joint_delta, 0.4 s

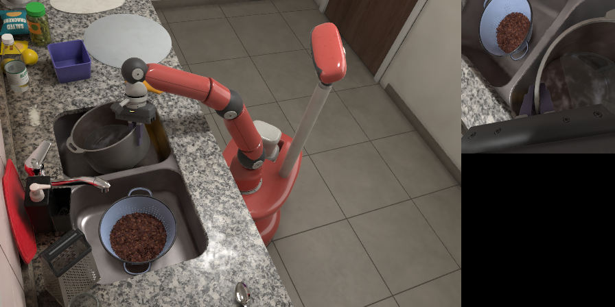R joints 41 20 -18 50 35 108 129, 446 -313 928, 38 26 -89, 13 -97 -22, 9. Torso joints 193. Camera 1219 127 2029, -62 -11 -78, -38 91 17

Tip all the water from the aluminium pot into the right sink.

R532503504388587546635491
